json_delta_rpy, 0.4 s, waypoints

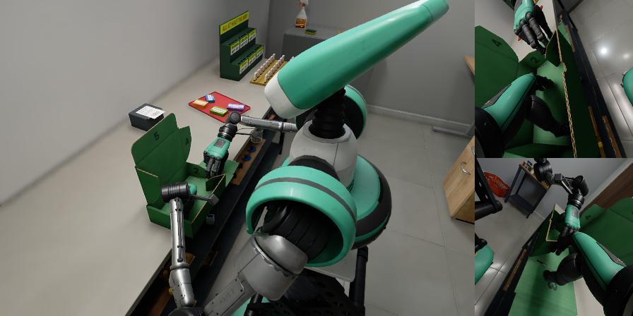R 375 -129 894, 4 33 -94, 3 94 33, 45, tips 15 17 125, 21 76 126, 4 77 125, -10 38 58, -21 38 54. L 400 35 865, 12 2 -99, -29 96 -2, 96, tips 16 11 122, 21 -106 124, 4 -106 125, -13 -107 122, -28 -104 102. Base. Camera 27 545 1594, 28 -72 -63, -92 -39 3

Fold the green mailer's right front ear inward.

{"right": {"position": {"x": -21.5, "y": 27.4, "z": -0.7}, "rotation": {"roll": -0.1, "pitch": 0.2, "yaw": 0.2}, "grip": 0.47, "thumb": {"thumb_x": 0.0, "thumb_y": 0.1, "thumb_z": 0.0}, "index": {"index_x": 0.3, "index_y": 0.4, "index_z": 0.1}, "middle": {"middle_x": 0.1, "middle_y": -0.2, "middle_z": 0.1}, "ring": {"ring_x": -0.3, "ring_y": -0.4, "ring_z": 0.8}, "little": {"little_x": 0.5, "little_y": 0.1, "little_z": -0.1}}, "left": {"position": {"x": -1.9, "y": 2.2, "z": -11.0}, "rotation": {"roll": 1.3, "pitch": 1.2, "yaw": 0.0}, "grip": 0.90, "thumb": {"thumb_x": 1.7, "thumb_y": -2.2, "thumb_z": -0.1}, "index": {"index_x": 0.0, "index_y": 0.1, "index_z": 0.3}, "middle": {"middle_x": 1.7, "middle_y": 6.6, "middle_z": 2.0}, "little": {"little_x": -0.1, "little_y": 0.6, "little_z": 0.6}}, "base": {"forward": 0.0, "left": 0.1, "turn_left": 0.0}}
